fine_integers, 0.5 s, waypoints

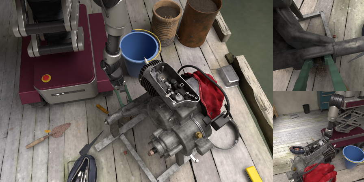R 465 303 226, 46 20 -86, 40 -92 0, 30. Camera 888 230 1204, -45 12 -88, 20 98 4
46533,30336,22602,-28696,-5963,-7757,3024

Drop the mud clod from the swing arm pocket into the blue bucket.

46266,30291,22257,-28605,-5936,-7658,2014
